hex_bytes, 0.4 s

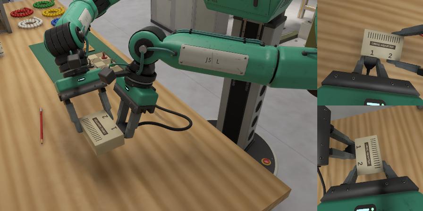R -159 449 526, 32 82 -48, -83 0 -55, 70. L -81 446 501, -29 94 -19, -54 0 84, 35. Camera 559, 0 60 80, 100 0 0

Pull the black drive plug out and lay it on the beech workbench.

8008008008008008007507698067C5800800800C52
